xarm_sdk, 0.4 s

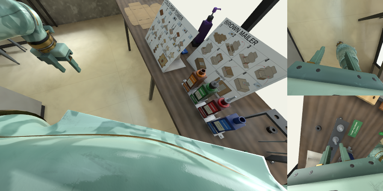R 258 -569 233, 0 0 -100, -92 39 0, 28. L 342 420 213, 0 -1 -100, 22 -98 1, 64. Base. Camera 120 14 566, 42 10 -90, 22 -97 0
right.set_servo_cartesian([258.1, -569.0, 232.8, -179.9, 0.2, -113.2])
right.set_gripper_position(216)
left.set_servo_cartesian([342.2, 419.5, 212.6, 179.7, 0.1, 12.5])
left.set_gripper_position(497)
base.move(0.0, 0.0, 0.0)

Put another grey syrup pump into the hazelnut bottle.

right.set_servo_cartesian([256.1, -570.5, 230.1, -180.1, 0.0, -113.3])
left.set_servo_cartesian([342.9, 419.8, 212.1, 179.7, 0.1, 12.5])
base.move(-0.1, -0.1, 0.0)
